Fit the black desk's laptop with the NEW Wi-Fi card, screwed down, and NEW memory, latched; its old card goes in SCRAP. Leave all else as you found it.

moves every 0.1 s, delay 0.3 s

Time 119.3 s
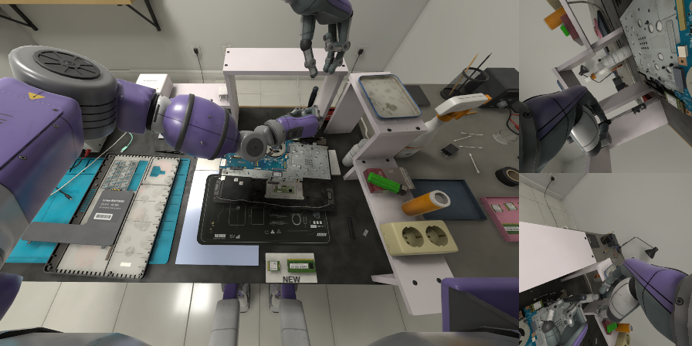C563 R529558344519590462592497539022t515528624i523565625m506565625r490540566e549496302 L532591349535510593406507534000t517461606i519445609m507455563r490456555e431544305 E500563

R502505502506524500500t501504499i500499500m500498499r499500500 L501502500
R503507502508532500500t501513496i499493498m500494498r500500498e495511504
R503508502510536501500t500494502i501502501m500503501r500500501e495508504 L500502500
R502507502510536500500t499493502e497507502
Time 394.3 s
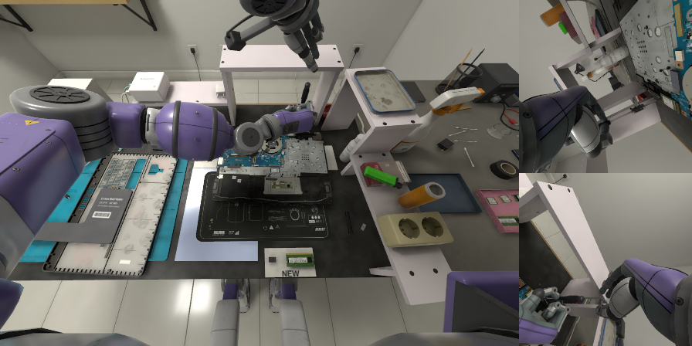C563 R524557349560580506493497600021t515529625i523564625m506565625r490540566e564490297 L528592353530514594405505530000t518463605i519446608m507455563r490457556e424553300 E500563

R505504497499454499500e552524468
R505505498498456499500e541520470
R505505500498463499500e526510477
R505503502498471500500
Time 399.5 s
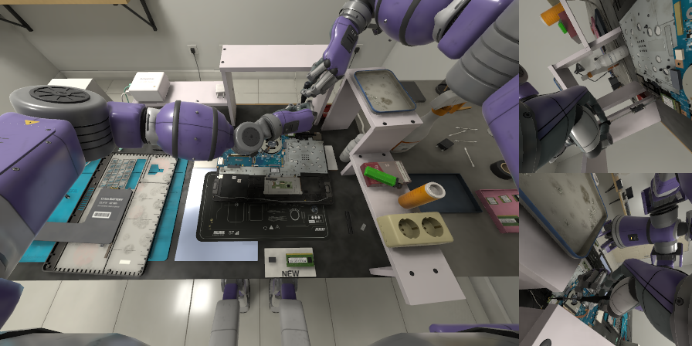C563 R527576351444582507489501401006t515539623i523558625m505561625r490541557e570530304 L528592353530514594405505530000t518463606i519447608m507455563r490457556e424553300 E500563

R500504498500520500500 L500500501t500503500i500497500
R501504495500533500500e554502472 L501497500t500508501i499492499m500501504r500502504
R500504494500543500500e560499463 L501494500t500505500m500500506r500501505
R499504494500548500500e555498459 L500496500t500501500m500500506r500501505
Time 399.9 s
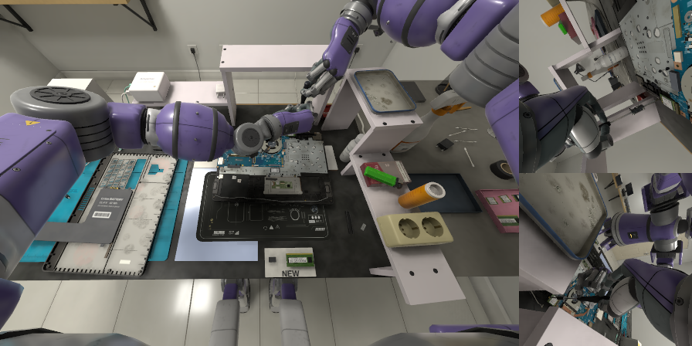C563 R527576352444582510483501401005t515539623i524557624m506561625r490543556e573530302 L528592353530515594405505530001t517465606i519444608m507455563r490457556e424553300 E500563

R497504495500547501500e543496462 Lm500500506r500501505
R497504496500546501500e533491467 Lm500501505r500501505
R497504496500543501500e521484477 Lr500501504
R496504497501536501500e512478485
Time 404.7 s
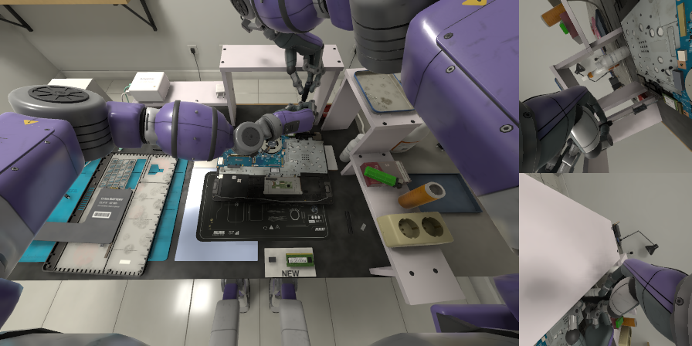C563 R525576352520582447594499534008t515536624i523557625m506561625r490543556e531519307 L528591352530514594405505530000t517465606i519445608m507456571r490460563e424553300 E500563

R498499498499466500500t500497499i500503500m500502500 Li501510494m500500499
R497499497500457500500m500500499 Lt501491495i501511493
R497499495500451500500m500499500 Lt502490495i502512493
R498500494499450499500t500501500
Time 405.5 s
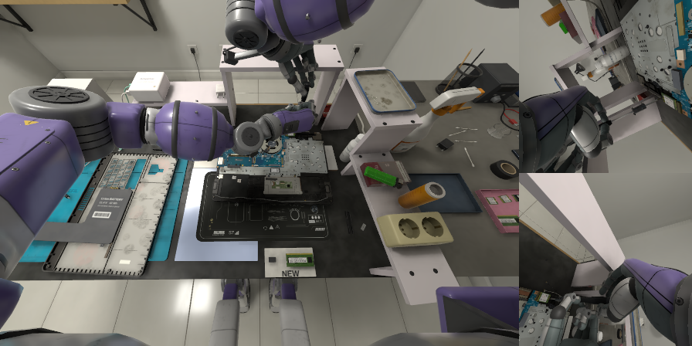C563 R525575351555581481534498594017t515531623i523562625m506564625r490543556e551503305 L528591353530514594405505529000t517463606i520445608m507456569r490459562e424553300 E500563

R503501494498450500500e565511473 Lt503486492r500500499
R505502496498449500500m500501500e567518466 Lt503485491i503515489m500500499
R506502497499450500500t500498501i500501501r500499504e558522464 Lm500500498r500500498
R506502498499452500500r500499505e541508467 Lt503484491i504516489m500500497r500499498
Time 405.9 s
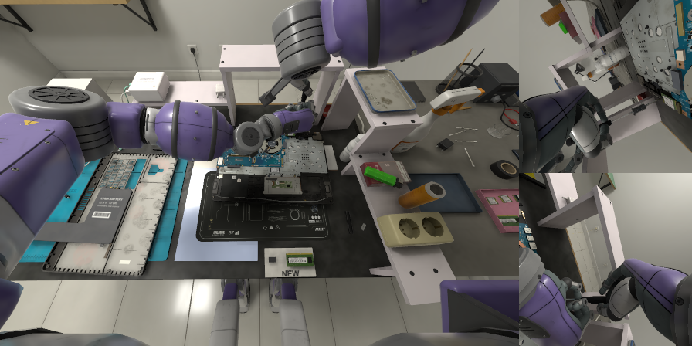C563 R525575350553581525459499591016t515532623i523563625m506564625r490543557e575500297 L528591353530515594405505529000t517464606i519445609m507456568r490459561e424553300 E500563

R504501500500465500500t500498501r500499505e518494480 Li504516488m500499498
R503499502500481501500r500500503 Li503515489m500499498r500499498
R502501501499491501500 Li504516488m500499498
R501501501499492500500r500500501 Lt503486493i503514490r499499498
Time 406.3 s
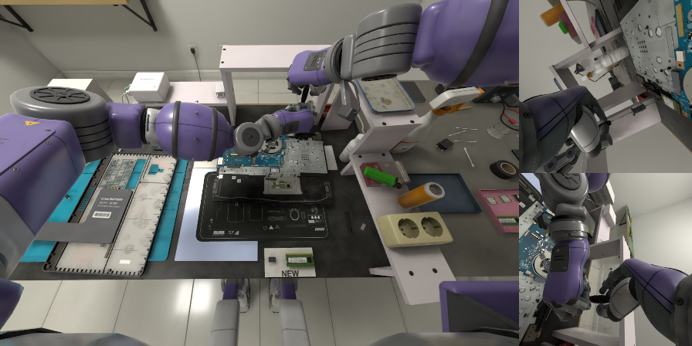C563 R526576349524581553408502538019t515530624i523564626m506564625r490540562e598506283 L528592353530515594405505530000t517463606i519445609m507456566r490458559e424553300 E500563

R500501500499492500500i500501500 Lt503486492i503515489m500500498
R501500500500492500500 Li503514490
R503500502500493500500e492485500
R503500502500493500500e499499500 Lt503484491i504517488
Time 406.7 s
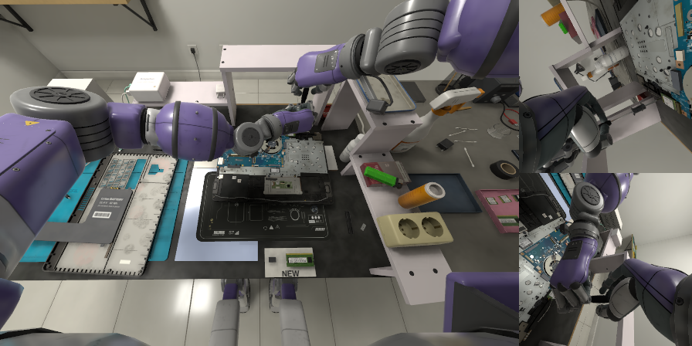C563 R526576350511581557401501517021t515529624i523564626m506565625r490540565e598502280 L528592353530515594405505529000t517463606i519445609m507455564r490457557e424553300 E500563

R500500501500492500500 Lt503487493i503514490
R500501499500491500500 Lt503486492i503515489
R501501499499491500500
R502500500500492500500
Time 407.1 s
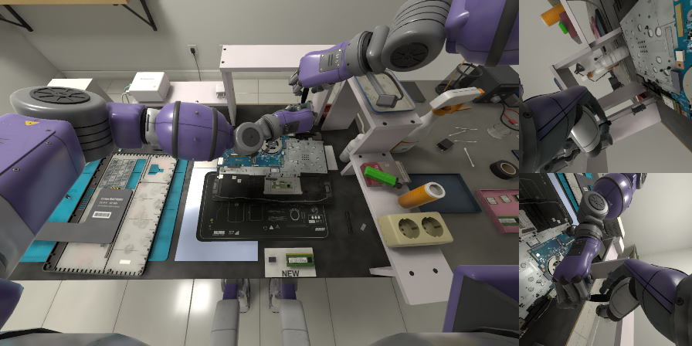C563 R527576350504581558400501505021t515529624i523565626m506565625r490540566e596497280 L528591353530515594405505529000t517463606i519445609m507455562r489457556e424553300 E500563

R502500501500488499500 Lt503482489i504518486
R502501501500479499500 Lt504479487i505520483
R503501502500472500500
R504500502500468500500e492522513 Lt503483490i504517487m500499499r500500499
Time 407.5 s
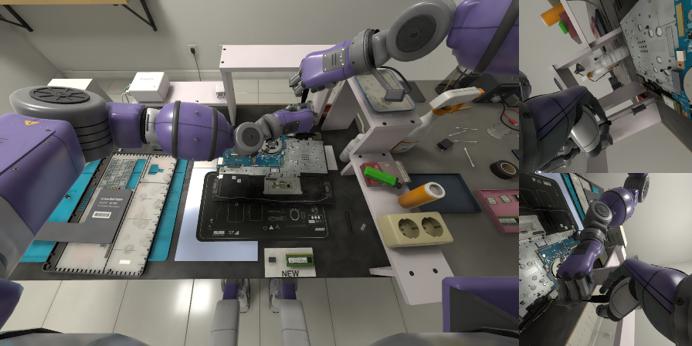C563 R527576350497582558400501494021t515529624i523565626m506565625r490540566e602508279 L528591353530515594405505529000t517463606i519446609m507455562r489457556e424553300 E500563

R503500503500461499500 Lt503487493i503515490
R502499504500453499500
R502500505499450500500 Li503514489m500500501
R501501506499451499500 Lt503484491i503516487r500500501
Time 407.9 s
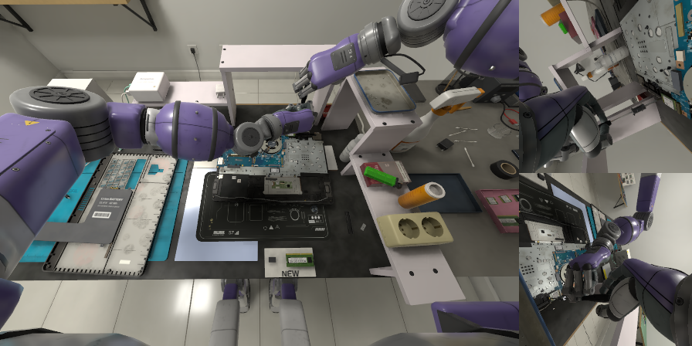C563 R527576350476582552410501456021t515529624i523565626m506565625r490540566e603520281 L528591353530515594405505529000t517463606i519445609m507455562r489457556e424553300 E500563

R500501504500460499500 Lt503481488i504519484
R499500503500471498500 Lt504478486i505521482
R500500502500483498500 Lt505476483i506523479
hold
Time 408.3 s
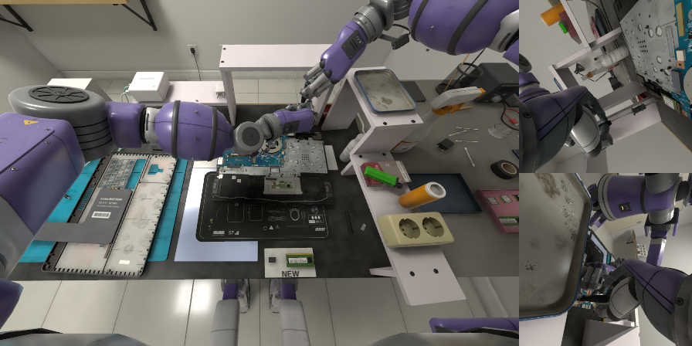C563 R527575351447582523462501408021t515529624i523565626m506565625r490540566e584527297 L528591353530515594405505529000t517463606i519446609m507454562r489457555e424553300 E500563

Lt504479487i505521483m500500499r500500499
Lt503483490i504517486m500500498r500499498
Lt503487493i503514489
Lm499500500r501500500
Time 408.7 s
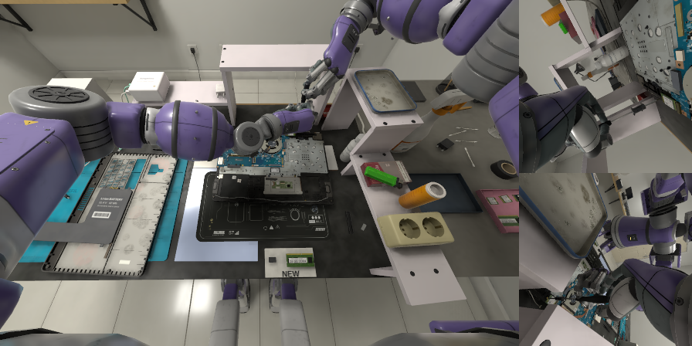C563 R527575351443582506489500401021t515529624i523565626m506565625r490540566e570528304 L528591353530515594405505529000t517463606i519446609m507454563r489457556e424553300 E500563

Rt500503500i500497500m500498500 Lt503484491i504516487
Rt500506500i500494500m500496500 Lt503481488i504519484m500500501
R499500501i500494500
Rt500505500i500494500m500501500 Lt503485492i504516488
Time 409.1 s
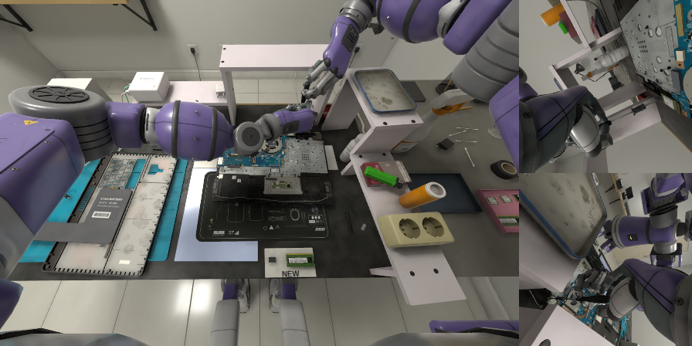C563 R527575351444582507489501401021t515529624i523565626m506565625r490540566e570528304 L528591353530515594405505529000t517463606i519446609m507454561r490456554e424553300 E500563

Rt500502499i500498499m500499499 Lt503484491i504517487
Rt501507498i499495498m500496499r500500499 Lt504481489i505519484
Rt502514494i499492496m500492497r500500497 Lt504478486i505521481
Rt502515494i498490496 Lt505476483i506523478
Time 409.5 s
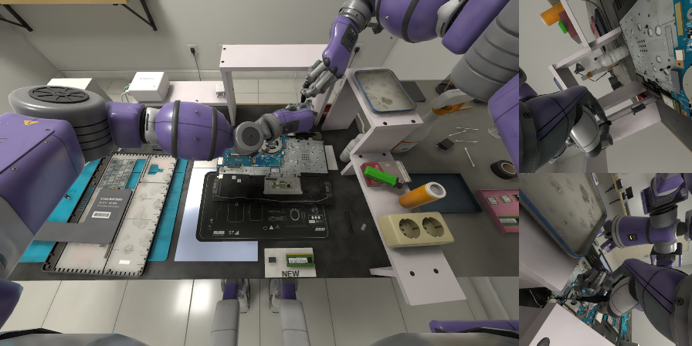C563 R527575351444582507489501401012t515534625i524560626m506562625r490540566e570528304 L528591353530515594405505529000t517464606i519446609m507454562r490456555e424553300 E500563

Rt501512495i499492497r500500497 Lt505473481i507525476
Rt501512496i498491497r500500497 Lt505472479i507526474m500501501
hold
Rr500500497 Lt505477484i506523480
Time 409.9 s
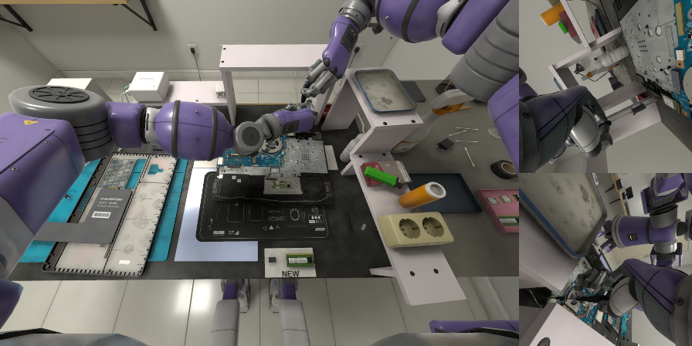C563 R527576351444582507489501401008t515537623i524560625m506560624r490540563e570528304 L528591353530515594405505529000t517463606i519446609m507454562r490456555e424553300 E500563

R500501501 Lt502491495i502510494m500499500
R500502501r500501497 Lt500501500i500499500m500499499
R500503500t501513495m499493497 Lt500501500
R500503500500501500500t502516494i498490497r500501498 Lt500502500i500498500
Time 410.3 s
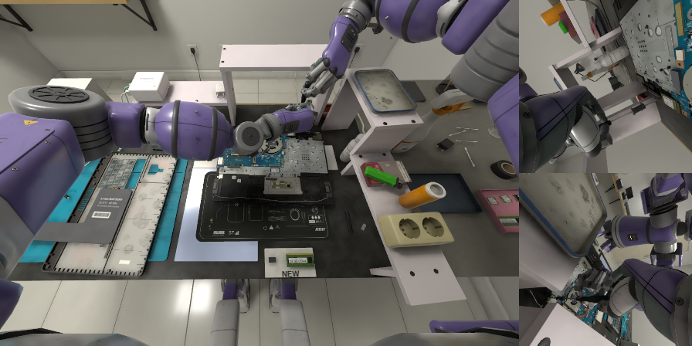C563 R527576351444582507489501401008t515537623i524560625m506560624r490540560e570528304 L528591353530515594405505530000t517463607i519446609m507455563r490456555e424553300 E500563

R500503499500509500500t502518493i498489496m500492497r500501499 Lt500503500i499497500
R500503498500519500500t503519493m500492497 Lt500505500i499494499m500501501r500501501
R501503496501532500500r500501499 L500498500t500507501i499492499m500502506r500502505
R499503495501542500500r500501499e559498465 L500496500t500503500m500502508
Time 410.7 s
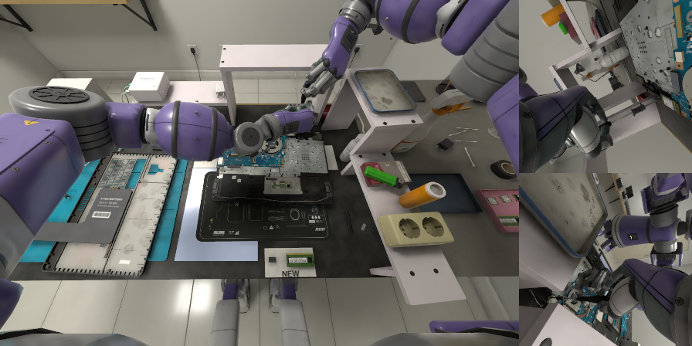C563 R527576352444582508487501401008t514537623i523559625m506559624r490541557e570528304 L528591352530515594405505530001t517465607i519444609m507454562r490456555e424553300 E500563

R498503495500546501500t506520492e553494461 Li499497500m500501509r500501505
R497503495500547502500e544493462 L500499501r500501506
R498503496501544501500e533491468 Lm500500504
R497503496501540501500e520485478 Lr500501504
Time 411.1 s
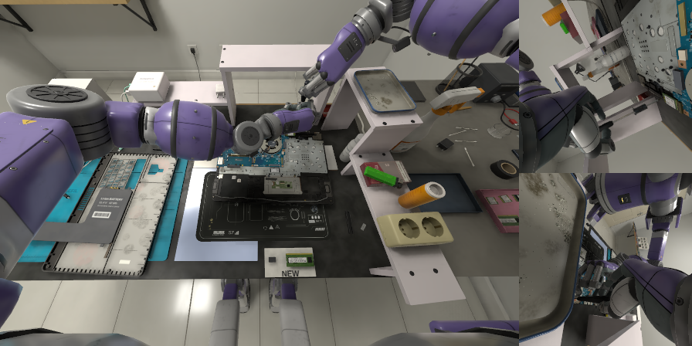C563 R527576351456583535440503420007t512536623i523558624m506559624r490543556e589528294 L528590353530514594405505530009t517471607i518436608m507457569r490458559e423553301 E500563

R496503497500535501500e511480486 Li500501500
R496503498500528502500e503475493 Le500499500
R497503499500521501500e497474499
R498503498500519500500
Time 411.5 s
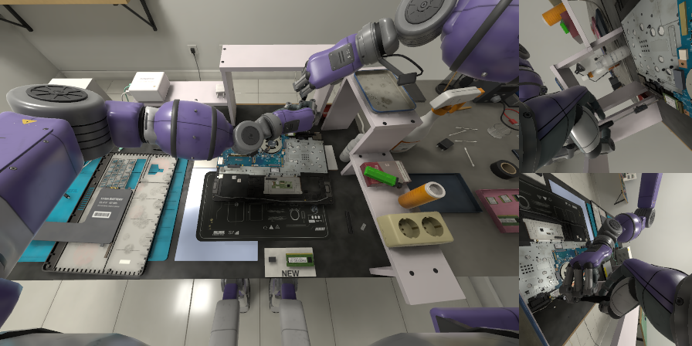C563 R527576351485582556404503471007t513536623i523558624m506559624r490543556e604522280 L528590353530514594405505530009t517470607i518436608m507457574r490460565e423552301 E500563

R498503498500519500500e498493501
R497503498500522500500t507520492m500492496e502514502
R498503500500528500500
R498503501500533501500
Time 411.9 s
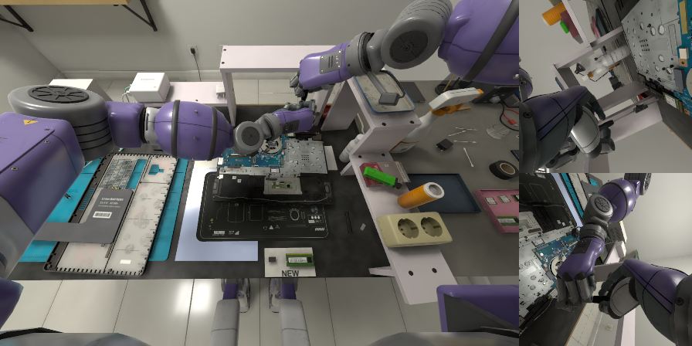C563 R526577350503581558400502503007t513536623i523558625m506559624r490543556e603512279 L528591353530514594405505530008t517470607i518437608m507457574r490460566e424553300 E500563

R496503502501538501500
R496502503501543500500
R496502503501546500500e458504536
R496502504501547500500e449500536
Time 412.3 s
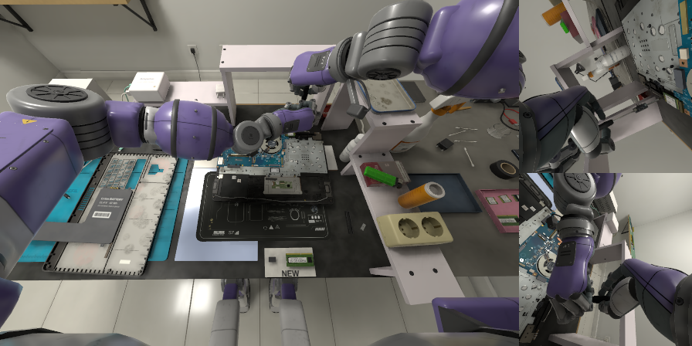C563 R526576350526582552410501544007t513536623i523558625m506559624r490543556e602518282 L528590353530514594405505529008t517470607i518437608m507457574r490460566e424552301 E500563

R496502504501548500500e445503533
R497502504501548500500t508521492i498491497e446507527
R498502504500548499500e445505522
R499502504500547499500e445490516
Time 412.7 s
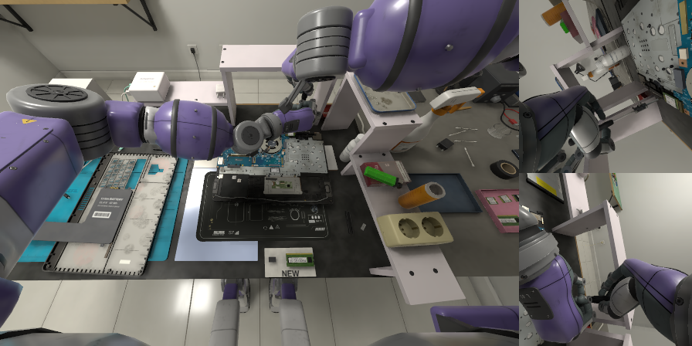C563 R525576351552582524458500591007t514536623i523558625m506559624r490543556e585520296 L528590353530514594405505529008t517470607i518437608m507457574r490460566e424553301 E500563

R500502504501547499500e446481510
R502502504501548500500e447483506
R503502504501548500500e451494503
R503501504501548500500e454508502
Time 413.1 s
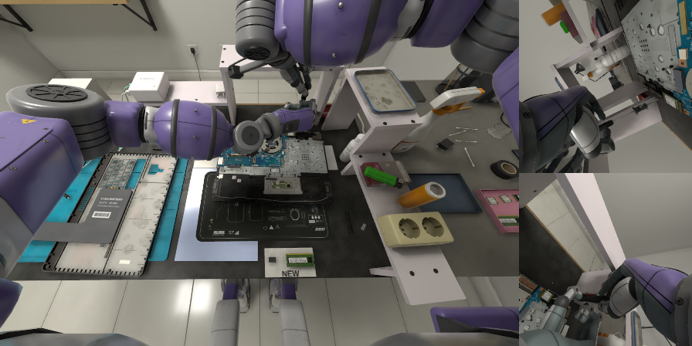C563 R525576351557582489519500598007t514537623i523558625m506559624r490543556e562519306 L528590353530514594405505529008t517470607i518437608m507457574r490460566e424552301 E500563

R503502503500542500500e459513500
R502502502500532500500e465510498 Le501496502
R501501501501520500500
hold
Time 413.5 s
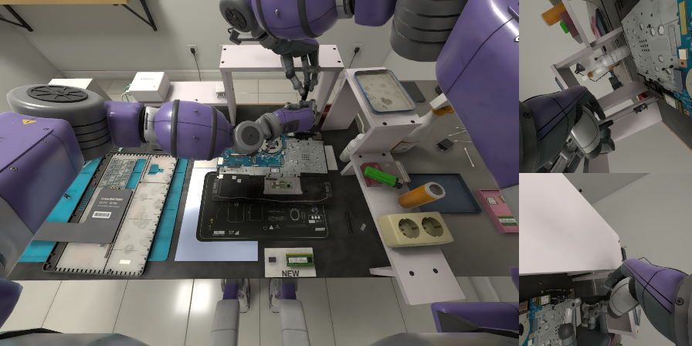C563 R525576352532582453583499555007t515537623i523559625m506559624r490543556e541516308 L528591353530514594405505529008t517470607i518437608m507457574r490460566e424552300 E500563

hold
Lt500499500i500501500
R501501499e500497500 Lt501495500i501505500
Re500497500 Li501505500
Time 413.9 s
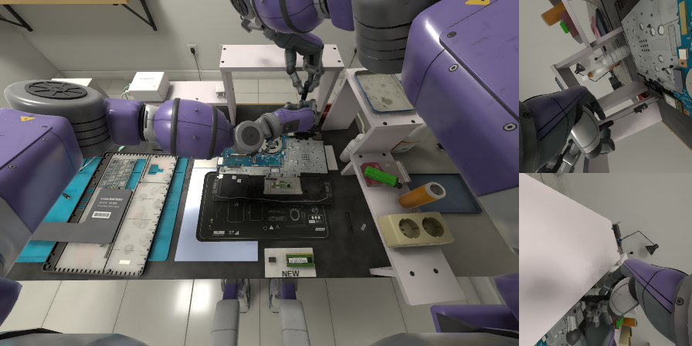C563 R525576352520583447594499534007t515537623i523559625m506559624r490543556e532520307 L528590353530514594405505530008t517470607i518437608m507457574r490460566e424551301 E500563

R501502499 Lt500496500i500505500
Rt506518493i499490497 Li501505500
Rt506520492i499489497m499491496 L500501500t500498500i501505500
L500502500i501505500
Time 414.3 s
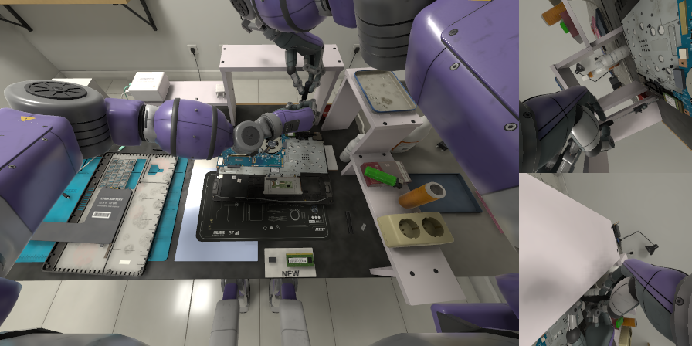C563 R525576352520582447594498534007t515537623i523559625m506559624r490543556e532519307 L528590353530514594405505530002t518466607i518441608m507457574r490460566e424551301 E500563

Lt500497499i500500499
Lt501491494i502511493m500500499r500500499
L500501501t503481486i504520484m500500497r500500497
Lt505473478i507527476
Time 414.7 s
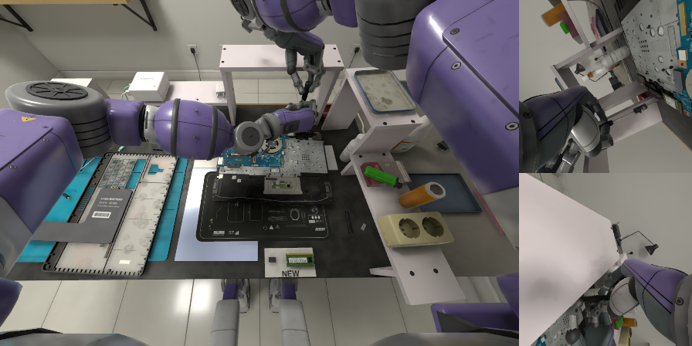C563 R526576352520583447594498534007t515537623i524559626m506558624r490543556e532518307 L528591352530514594405505530000t517464607i519445609m507457574r490460566e424552301 E500563

Rt505515494i498492497m500494497 Li507526477m500500497r500500497
R501501500t502505498i499497499m500498499 L499502500t505471477i507527476m500500497r500500497
Rt500499500i500501500m500501500 L499503500m500500497
R500500500i500502500m500502500 Lt505472477m500500497r500500497
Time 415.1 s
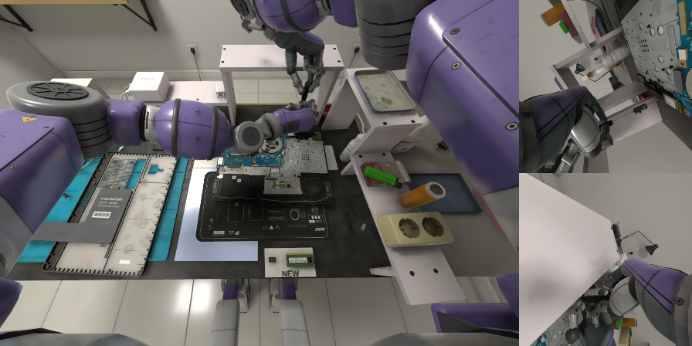C563 R525576352521583447594498534007t515537624i524558625m506558624r490543556e532518307 L528591353530514594405505530000t517464607i519445608m507457571r490460563e424552301 E500563

R500499500499499500500t500499500i500502500m500502500 L500503500499500500500
R499499500499490500500t500499500i500503500m500502500 Lm500500497r500499497
R498499500500478500500t501497500i500504500m500504500
R497499499500465500500m500503500
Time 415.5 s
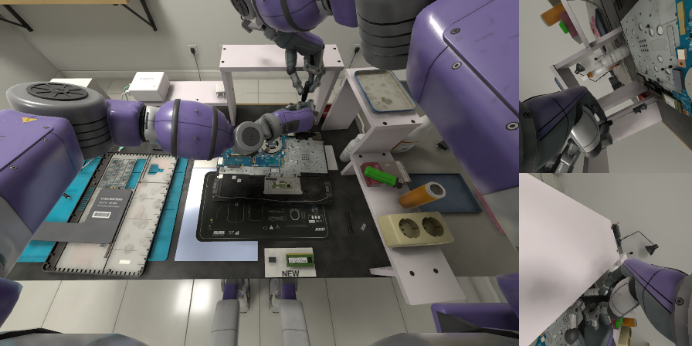C563 R526576352521582447594498534010t515534624i524560626m506559624r490543556e532518307 L528591353530514594405505530000t517463607i519445608m507457568r490460560e424552301 E500563

R497499498500456500500i500503500m500501500r500500501 Lt505473478i507528475m500499498r499499499
R497499496499452500500t500498500m500500501r500499505
R497500494499449499500m500501501r500497506e543478492
R499501494499450499500t500498501i499500500r500498507e548487491 Li507528474m500499499r500499499
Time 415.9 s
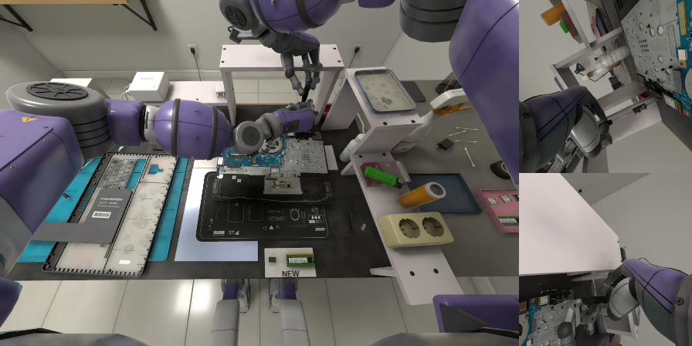C563 R525576352540582459573498568017t515531624i524564625m506563624r490543556e539511307 L528591353530515594405505529000t517462606i519444609m507457565r490459557e424552301 E500563

R500501494499449500500r500499505
R501501494499449500500m500501500r500500504
R502501494499449500500e562501478
R503502495498450500500e565511473
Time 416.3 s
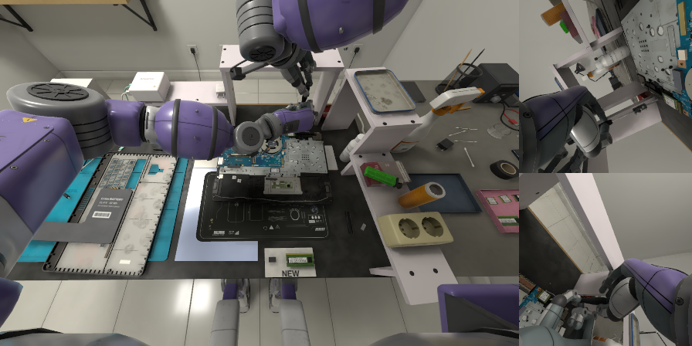C563 R525575351558581493515498599020t515530624i524565625m506564625r490540562e556502304 L528591353530515594405505529000t517462606i519444609m507455563r489458556e424552301 E500563

R505502496498449500500e565519467
R506502497499449500500e558521464
R506502498499452500500e540508468
R505501500500465500500
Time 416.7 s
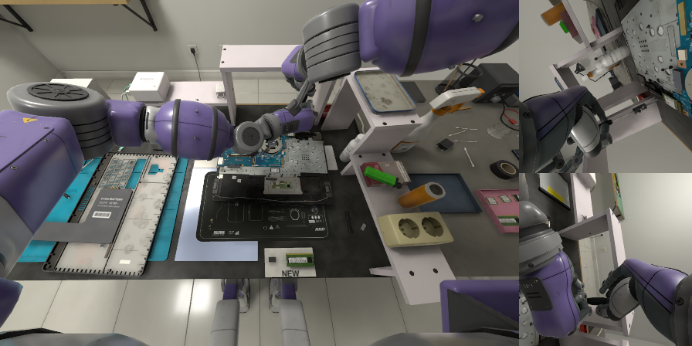C563 R525575350548581534442500582021t515529625i523565625m506565625r490540566e582502294 L528591353530515594405505529000t517462606i519444609m507455563r490457556e424552301 E500563

R503499502500481501500
R501501501499490500500
R501501501499492500500
R501502500499492500500
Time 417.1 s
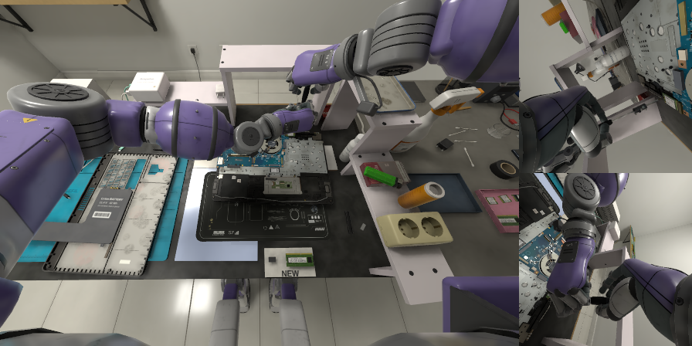C563 R526575350516581557403501525021t515529625i523565625m506565625r490540566e599505281 L528591353530515594405505529000t517462606i519444609m507455563r490457556e424552301 E500563

R502501501499492500500
R502500502500493500500e492485500
R502499502500493500500e503504499
R501501501500492500500
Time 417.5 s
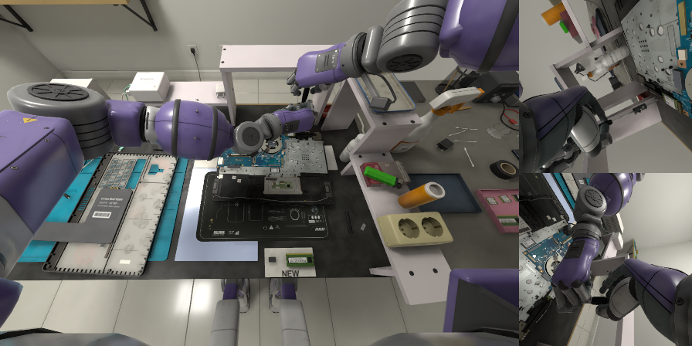C563 R526576350508581558401501511021t515529625i523565625m506565625r490540566e597499281 L528591353530515594405505529000t517462606i519444609m507455563r490457556e424552301 E500563

R500500500500491500500
R501501500500491500500
R501501500500492500500
R502501501500487499500
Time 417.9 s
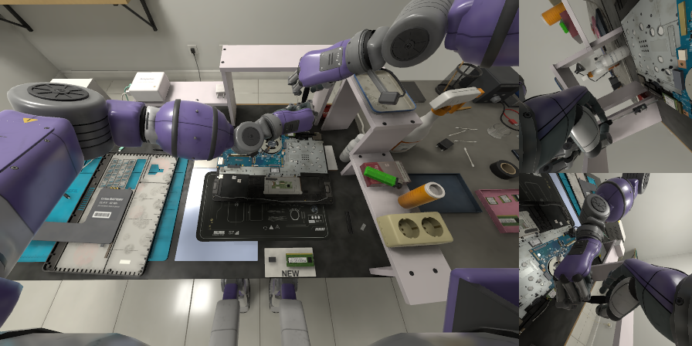C563 R526576351501581558400501500021t515529625i523565625m506565625r490540566e597499280 L528591353530515594405505529000t517462606i519444609m507455563r490457556e424552301 E500563

R503500501499478499500
R504500501499472500500 Lt504474479i507528473
R503500502500467500500e492521512
R503500504500460500500
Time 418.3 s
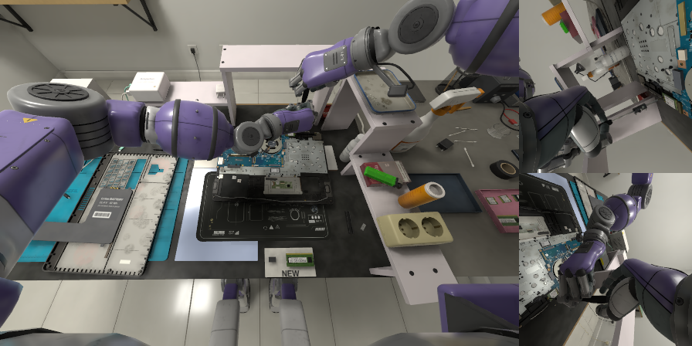C563 R527576351491582557402502482021t515529625i523565625m506565625r490540566e603511279 L528591353530515594405505529000t517462606i519444609m507455563r490457556e424552301 E500563

R502500505500452500500
R502501505500449499500
R501501505500453499500
R500501504499461499500
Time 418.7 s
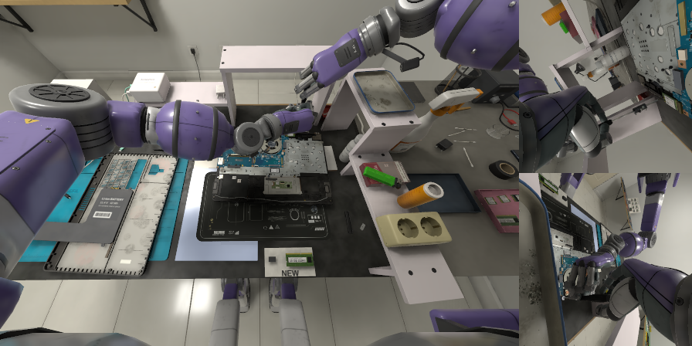C563 R527576351463582543425501433021t515529625i523565625m506565625r490540566e600523285 L528592353530515594405505529000t517462606i519444609m507455563r490457556e424552301 E500563

R500500503500471498500
R500500502500484498500
R500500501500495498500
hold
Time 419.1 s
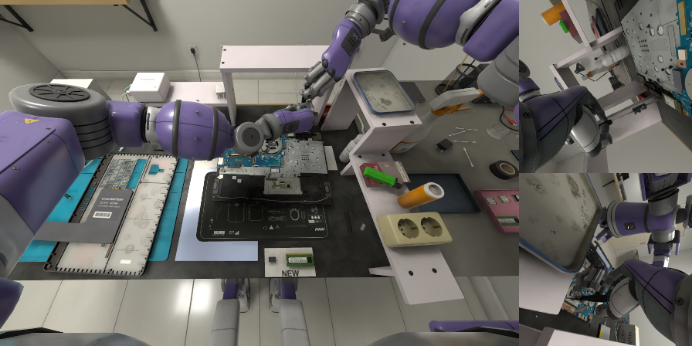C563 R527576351444581515475500403021t515529625i523565625m506565625r490540566e578528301 L528591353530515594405505529000t517462606i519444609m507455563r490457556e424552301 E500563

hold
R500501501
hold
hold
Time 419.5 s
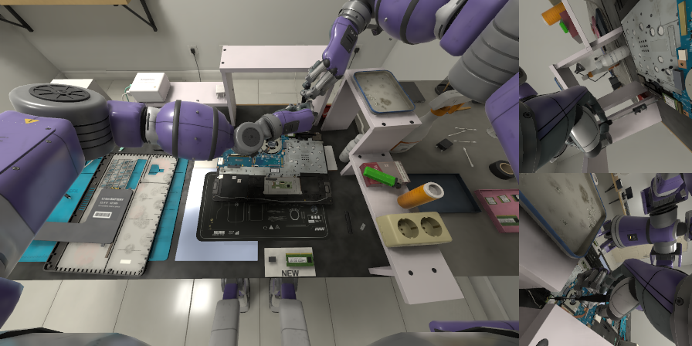C563 R527576351443582507489501401021t515529625i523565625m506565625r490540566e570528304 L528592353530515594405505529000t517462606i519444609m507455563r490457556e424552301 E500563

hold
R501500501t500506500i500495500m500496500
R502500502
R502500501t500506500i500495500m500496500
Rt500504499i500499499m500495500
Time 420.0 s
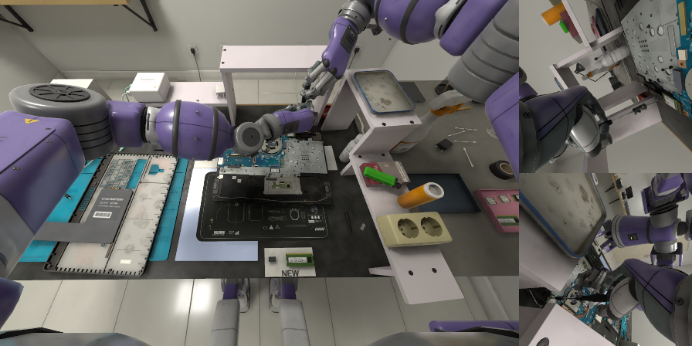C563 R527576352444582507489501401021t515529625i523565625m506565625r490540566e570528304 L528591353530515594405505529000t517462606i519444609m507455563r490457556e424552301 E500563

Rt500505498i500497499m500498499 Lt505474480
Rt501513495i499493497m500495497r500500498
Rt502520492i498489496m500492495r500500497
Rt502520492i498489496m500491495r500500497
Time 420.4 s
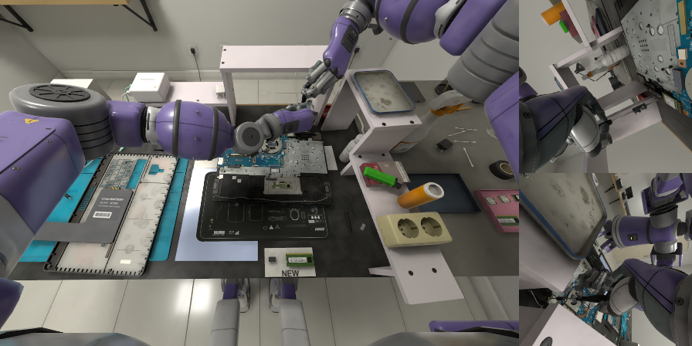C563 R527576352444582507489501401011t515535625i524561626m506561625r490540566e570528304 L528591353530515594405505529000t517462606i519444609m507455563r490457556e424552301 E500563

Rr500500497
Rm499491496r500500497
Rr500500497 Lt503480486i505524480
R500501501r500500497 Lt501493496i502510495
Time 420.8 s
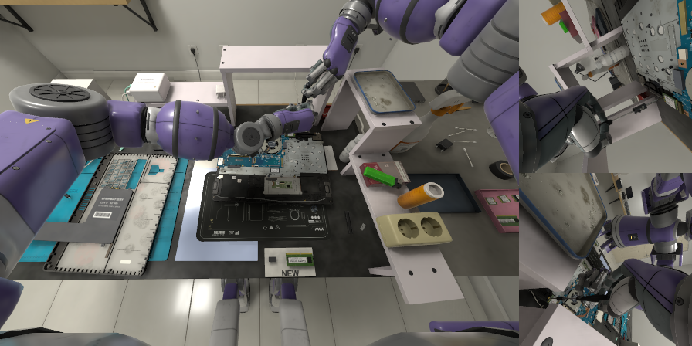C563 R527576352444582507489501401007t515538623i524560625m506560624r490540563e569528304 L528591353530515594405505529000t517462606i519444609m507455563r490457556e424552301 E500563

R500502501 Lt500501500i500499500
R500503500r500501497 Lt500501500i499498500
R500503500500501500500 Lt500502500i499497500
R501503499501510500500 Lt500503500i499497500
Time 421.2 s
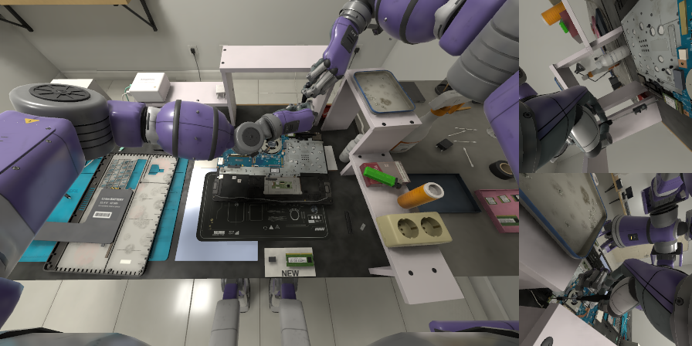C563 R527576352444582507489501401007t515538623i524560625m506560624r490540559e569528304 L528591353530515594405505529000t517462606i519445609m507455563r490457556e424552301 E500563

R500504498501521500500r500501499 Lt500505500i499494499m500501502r500501502
R501503496500532500500 L501497500t500506500i499494499m500501505r500501505
R500503496500543500500e559499464 L500496500m500500506r500503506
R499503495500548501500t505520492r499501500e556495459 L500497500m499500506r500502506
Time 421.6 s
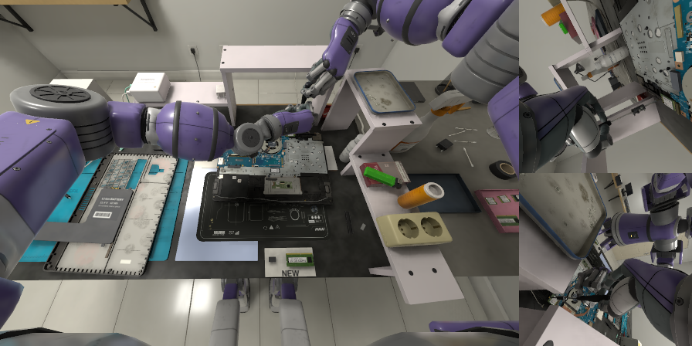C563 R528576352444582511483501401007t514538623i524560625m506559624r490541557e573528302 L528592353530515594405505529001t517464606i519442609m507455563r490457556e424553301 E500563

R498503495500547502500e545493461 Lt501500500m499500506r500501505
R497504496501543501500e531490469 Lm500501505
R497504497501540500500e521485476 Lm500500502r500500502
R497503497500534501500e511480486 L500500501m500500502
